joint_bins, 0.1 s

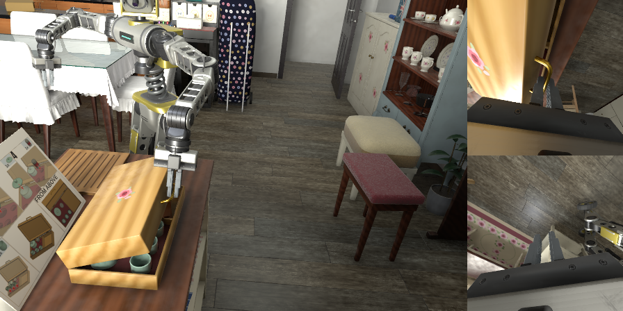R joints 102 82 -111 125 -98 77 -45, 352 -330 182, 10 0 -99, -99 0 -10, 16. L joints 67 82 -78 49 -86 63 11, 383 723 161, 24 17 -96, -70 71 -6, 8. Torso joints 475. Base. Camera 828 1392 726, -62 -62 -48, -73 68 6

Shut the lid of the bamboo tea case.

128 128 128 128 128 128 128 37 123 128 126 127 131 121 127 15 128 128 128 128
